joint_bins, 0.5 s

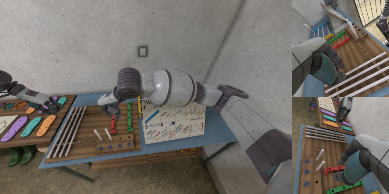R joints 86 29 -72 128 57 -77 35, 500 121 265, 0 0 -100, 53 85 0, 12, tips 21 35 153, 23 80 155, 9 54 93. L joints 81 74 -67 84 -60 82 95, 618 510 204, -1 0 -100, 0 100 0, 12, tips 21 -42 153, 29 -74 155, 6 -74 154. Torso joints 513. Base. Head -7 43. Camera 174 -10 689, 72 -9 -69, -12 -99 0

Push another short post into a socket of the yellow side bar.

116 108 110 119 96 130 146 25 128 128 128 128 128 128 128 128 128 128 128 128 128 128 128 128 25 128 128 128 128 128 128 128 128 128 128 128 128 128 128 128
